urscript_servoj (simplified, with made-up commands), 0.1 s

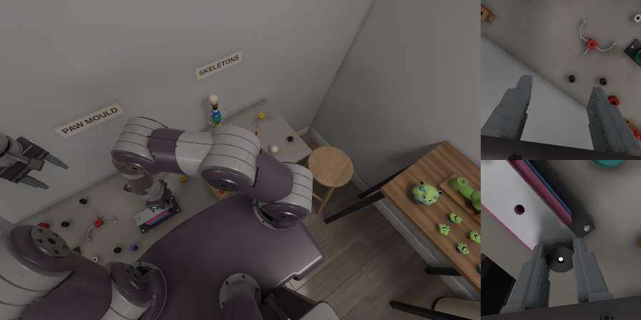R joints -47 47 36 80 -1 17 167, 332 99 79, 1 0 -100, 87 -49 0, 27. L joints 15 28 5 98 1 49 13, 466 298 338, 1 -1 -100, -48 88 -1, 58. Torso joints 834. Base. Camera -5 -32 889, 37 -23 -90, -53 -85 0
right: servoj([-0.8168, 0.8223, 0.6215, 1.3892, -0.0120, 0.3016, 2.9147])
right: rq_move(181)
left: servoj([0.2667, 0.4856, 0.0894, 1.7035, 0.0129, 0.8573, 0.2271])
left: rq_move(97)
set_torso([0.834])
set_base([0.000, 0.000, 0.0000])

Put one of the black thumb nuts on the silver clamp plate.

right: servoj([-0.8184, 0.8300, 0.6217, 1.3840, -0.0117, 0.3000, 2.9159])
right: rq_move(140)
set_base([0.000, 0.000, -0.0001])
